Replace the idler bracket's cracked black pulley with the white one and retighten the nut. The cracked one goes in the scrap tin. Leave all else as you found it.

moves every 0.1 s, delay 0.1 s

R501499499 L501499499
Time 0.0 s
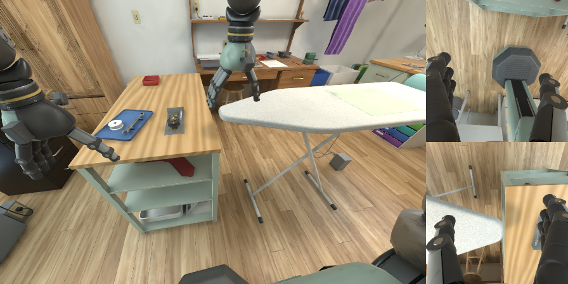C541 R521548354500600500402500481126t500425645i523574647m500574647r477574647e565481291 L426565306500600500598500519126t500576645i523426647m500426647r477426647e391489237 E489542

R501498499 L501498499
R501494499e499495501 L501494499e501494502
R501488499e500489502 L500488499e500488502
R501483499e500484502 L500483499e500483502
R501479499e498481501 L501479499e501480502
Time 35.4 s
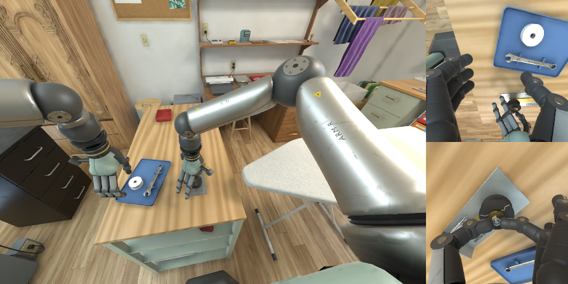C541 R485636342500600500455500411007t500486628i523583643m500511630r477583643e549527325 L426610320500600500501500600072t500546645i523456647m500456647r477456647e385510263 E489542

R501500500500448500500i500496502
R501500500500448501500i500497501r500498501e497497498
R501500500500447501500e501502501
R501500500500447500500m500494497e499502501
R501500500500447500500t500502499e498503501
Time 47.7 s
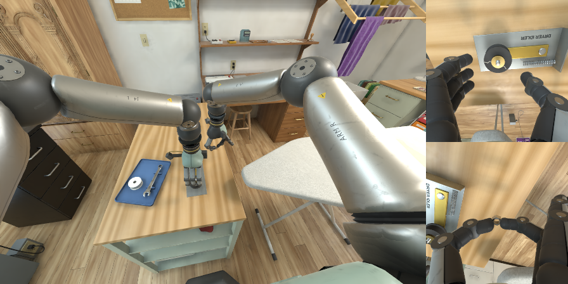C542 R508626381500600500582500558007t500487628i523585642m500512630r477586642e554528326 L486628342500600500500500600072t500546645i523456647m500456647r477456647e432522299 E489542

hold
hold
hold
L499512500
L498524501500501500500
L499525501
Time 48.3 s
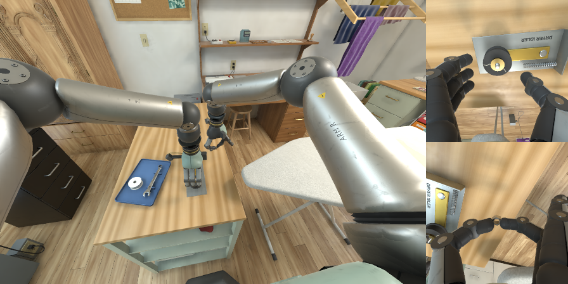C541 R508626381500600500582500558007t500487628i523585642m500512630r477586642e554528326 L485632342500600500501500600072t500546645i523456647m500456647r477456647e432523300 E489542

L499521501e505512505
L499518500
L500514499500500500500
L500508498
L500502499
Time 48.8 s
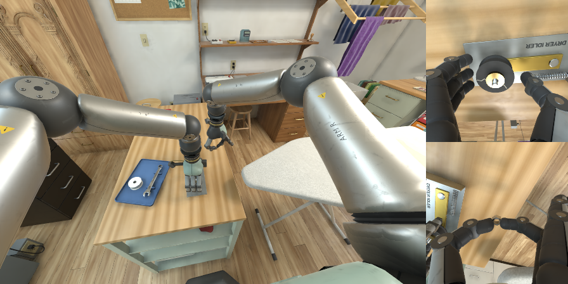C541 R508626381500600500582500558007t500487628i523585642m500512630r477586642e554528326 L485642342500600500501500600072t500546645i523456647m500456647r477456647e434530302 E489542

hold
Lt500499500i500502500m500502500r500502500
Lt500495500i500505500m500505500r500505500
Lt500492500i500508500m500508500r500508500
Lt500489500i500510500m500510500r500510500
Lt500488500i500511500m500511500r500511500
Lt500488500i500511500m500511500r500511500
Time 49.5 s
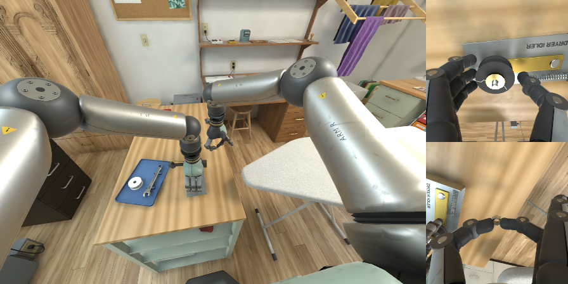C542 R508626381500600500582500558007t500487628i523585642m500512630r477586642e554528326 L485642342500600500501500600058t500539645i523463647m500463647r477463647e434530302 E489542

Lt500500499i500500499m500501500r500500499
Lt500498499i500499499m500503499r500499499
Lt500493498i500500499m500506498r500500499
Lt500490497i500503499m500507498r500503499
Lt500488497i500507499m500511498r500507499
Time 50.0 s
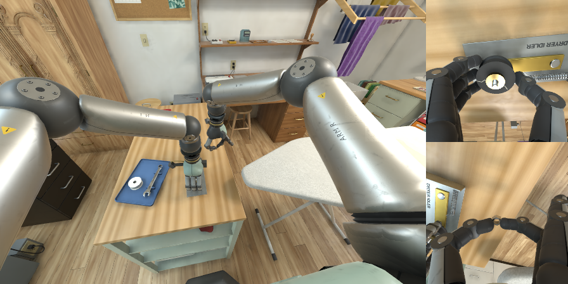C541 R508627381500600500582500558007t500487628i523585642m500512630r477586642e554528326 L485642342500600500501500600049t500533645i523470646m500466647r477470646e434530302 E489542

Lt500489498
Lm500513498
Lt500489498i500504500m500514498
hold
L500498498
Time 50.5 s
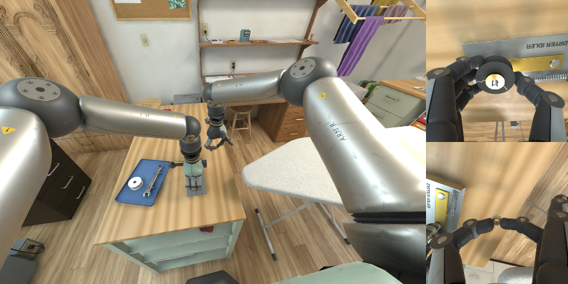C542 R508627381500600500582500558007t500487628i523585642m500512630r477586642e554528326 L485642342500600500501500600048t500531644i523473646m500466647r477474645e434530302 E489542

L500491498
L499483499
L499478499
L499478497
L495476494
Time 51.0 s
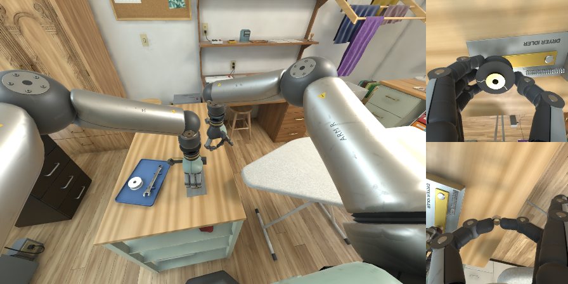C542 R508626381500600500582500558007t500487628i523585642m500512630r477586642e554528326 L485636342500600500501500600048t500531644i523474646m500466647r477474645e433527301 E489542

L488478488
L476487477
L466497467e463492486
L462502463e460494483
L463504464e461497482
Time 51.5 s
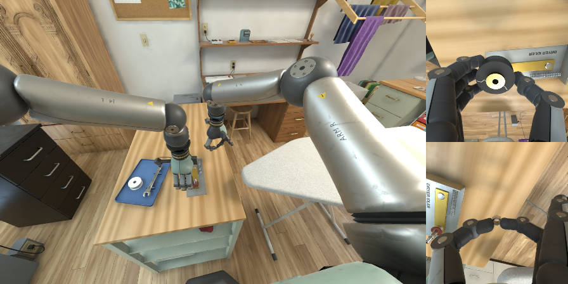C542 R508627381500600500582500558007t500487628i523585642m500512630r477586642e554528326 L475628333500600500501500600048t500531644i523474646m500466647r477474645e420520295 E489542

L469509469e468503486
L477514476e477507492
L488518487499499500500e490511500
L497518496
L500511500
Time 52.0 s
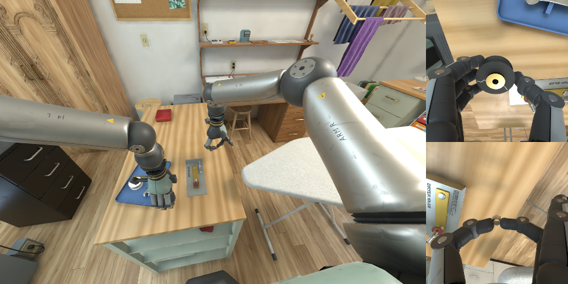C541 R508626381500600500582500558007t500487628i523585642m500512630r477586642e554528326 L461635319501600500501500600048t500531644i523474646m500466647r477474645e405521289 E489542

L501503499
hold
hold
hold
hold
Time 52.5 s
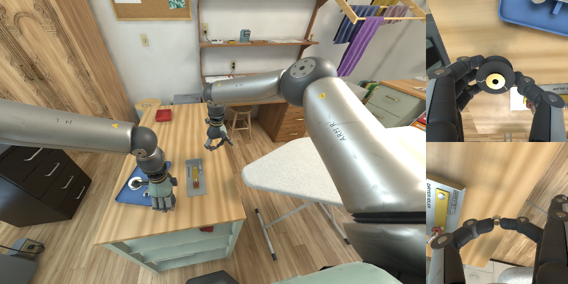C541 R508626381500600500582500558007t500487628i523585642m500512630r477586642e554528326 L461638319500600499500501600048t500531644i523474646m500466647r477474645e405523290 E489542

L501499500
hold
hold
hold
L501507500501500500500
L501516500501501500500
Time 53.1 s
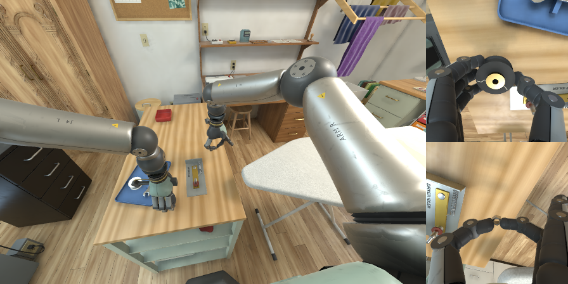C541 R508626381500600500582500558007t500487628i523585642m500512630r477586642e554528326 L461638319500600500500500600048t500531644i523474646m500466647r477474645e406523290 E489542

L500519499
L500517499
L500513499i500504499m500513498
L500508499t500491499i500503499m500510499r500502500
L500503499t500497500i500501500m500503500r500501500
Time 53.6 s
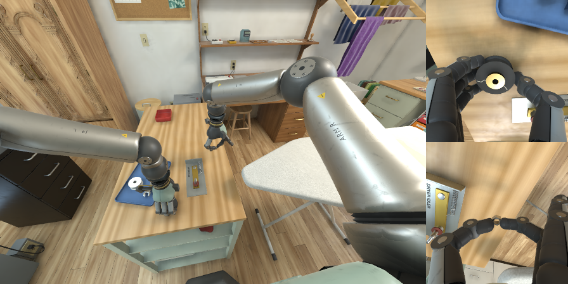C542 R508627381500600500582500558007t500487628i523585642m500512630r477586642e554528326 L461647319500600500501500600048t500531644i523474646m500466647r477474645e407529293 E489542

L501501499t500501500i500499500m500499500r500499500
hold
Li500498500m500499500r500499500
Lt500501500m500499500r500498500
Lt500503500i500496500m500496500r500496500
Lt500507500i500491500m500492500r500491500
Lm500492500r500491501
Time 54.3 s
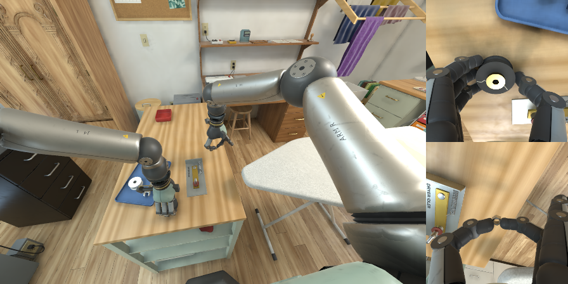C541 R508627381500600500582500558007t500487628i523585642m500512630r477586642e554528326 L461648319500600500501500600053t500535645i523470646m500463647r477471646e407530293 E489542

Lt500504500i500494500m500492500
hold
Lr500498500
hold
hold
L499487499m500499499
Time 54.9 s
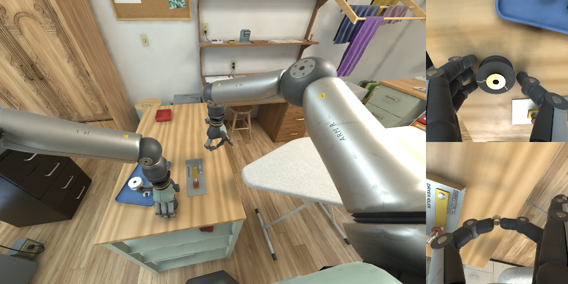C541 R508626381500600500582500558007t500487628i523585642m500512630r477586642e554528326 L461648319500600500501500600065t500539645i523463646m500456647r477462647e407530293 E489542

L499474499t500503500i500497500m500497499r500497500
L500466499t500504500i500495500m500499500r500496500e498477490
L498464499m500501500
L490463504m500503500
L478466511500501500500m500503500
